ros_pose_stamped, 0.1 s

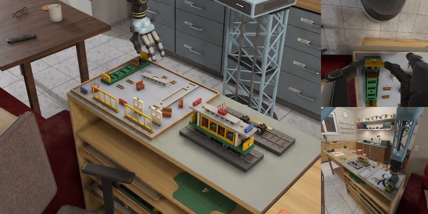R 606 -43 932, -2 10 -99, -21 97 11, 50, tips 0 -38 176, 30 95 176, 0 35 178, -30 95 176. Camera 1609 1631 1957, -45 -69 -57, -83 56 -2
pose: {position: {x: 0.6063, y: -0.0427, z: 0.9320}, orientation: {x: 0.105, y: -0.993, z: -0.053, w: 0.006}}
gripper: {position: 0.0500}
thumb: {thumb_x: 0.0000, thumb_y: -0.0382, thumb_z: 0.1757}
index: {index_x: 0.0303, index_y: 0.0947, index_z: 0.1760}
middle: {middle_x: 0.0000, middle_y: 0.0351, middle_z: 0.1778}
ring: {ring_x: -0.0303, ring_y: 0.0955, ring_z: 0.1759}

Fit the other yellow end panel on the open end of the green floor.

pose: {position: {x: 0.6093, y: -0.0428, z: 0.9303}, orientation: {x: 0.109, y: -0.993, z: -0.053, w: 0.007}}
gripper: {position: 0.0355}
thumb: {thumb_x: 0.0000, thumb_y: -0.0229, thumb_z: 0.1726}
index: {index_x: 0.0303, index_y: 0.0948, index_z: 0.1760}
middle: {middle_x: 0.0000, middle_y: 0.0120, middle_z: 0.1717}
